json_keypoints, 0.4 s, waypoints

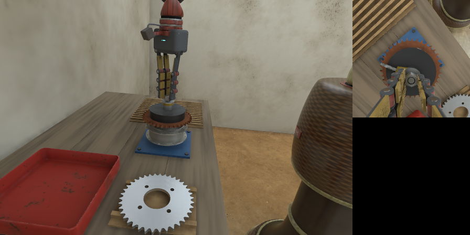R 645 175 177, -1 0 -100, -89 45 1, 21. Camera 465 744 356, 23 -89 -40, -96 -28 6
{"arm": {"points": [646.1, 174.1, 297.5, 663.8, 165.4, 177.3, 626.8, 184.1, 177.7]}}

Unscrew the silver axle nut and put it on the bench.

{"arm": {"points": [646.5, 174.9, 297.5, 663.7, 175.6, 177.3, 627.0, 174.1, 177.7]}}
